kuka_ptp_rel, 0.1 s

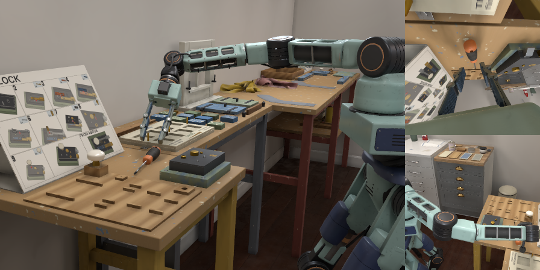R joints 56 91 79 57 142 -73 -96, 654 -115 71, 18 70 -69, -98 14 -11, 44. Torso joints 387. Base. Camera 513 1278 429, -1 -97 -25, -100 0 4

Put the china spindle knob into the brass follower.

PTP_REL {A1 0.50, A2 -1.34, A3 0.79, A4 3.40, A5 -2.43, A6 2.83, A7 -3.06}
GRIP(60.5)
